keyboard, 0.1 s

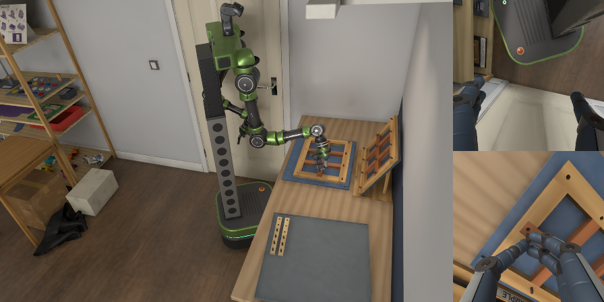R 376 1327 1506, -7 100 5, -39 -7 92, 0, tips 0 -7 145, 12 9 147, -12 3 145. L -39 1521 2088, 7 100 -2, -96 7 27, 126, tips 0 75 145, 12 -74 147, -12 -74 147. Base. Camera 2205, -8 60 80, 99 13 0

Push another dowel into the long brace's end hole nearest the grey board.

-
